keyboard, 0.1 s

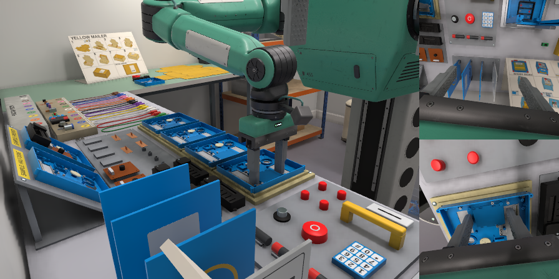R 103 290 544, 0 100 0, -82 0 -57, 59. L 107 14 246, 0 100 0, 47 0 -88, 110. Camera 307, -2 37 93, 100 5 0

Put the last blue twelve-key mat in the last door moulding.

R> d1 z6
